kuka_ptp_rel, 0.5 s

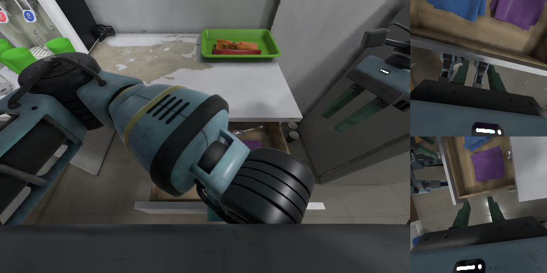R joints 116 68 -63 109 -63 99 -41, 448 -299 233, -20 40 -89, 98 0 -22, 40. L joints 125 -3 -90 124 -94 94 127, 274 -58 132, 4 1 -100, 1 -100 -1, 42. Torso joints 237. Base. Head 0 57. Camera 234 0 494, 54 0 -84, 0 -100 0

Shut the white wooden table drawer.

L: PTP_REL {A1 -0.90, A2 -1.13, A3 -1.00, A4 0.13, A5 -1.19, A6 -0.67, A7 1.33}
L: GRIP(33.0)
